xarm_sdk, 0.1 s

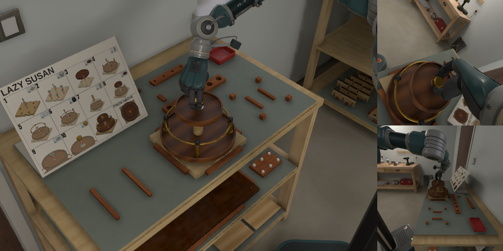R 523 -200 198, 0 0 -100, 25 97 0, 26, tips 15 25 124, 24 67 126, 7 66 125, -10 43 56, -22 42 51. Base. Camera 512 787 1066, 3 -71 -70, -100 -4 0
arm.set_servo_cartesian([522.9, -199.6, 197.5, -179.8, -0.1, 165.6])
arm.set_gripper_position(233)
arm.move_thumb(15.1, 25.3, 124.1)
arm.move_index(23.9, 66.8, 125.6)
arm.move_middle(6.5, 66.5, 125.0)
arm.move_ring(-9.9, 43.1, 55.8)
arm.move_little(-21.7, 41.8, 51.1)
base.move(0.0, 0.0, 0.0)

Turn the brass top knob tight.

arm.set_servo_cartesian([523.0, -199.6, 196.9, -179.9, 0.2, 165.8])
arm.set_gripper_position(100)
arm.move_thumb(19.1, 41.3, 119.1)
arm.move_index(21.9, 57.8, 122.6)
arm.move_middle(5.5, 59.5, 122.0)
arm.move_ring(-10.0, 43.4, 55.6)
arm.move_little(-21.3, 41.8, 51.1)
base.move(0.0, -0.1, 0.0)
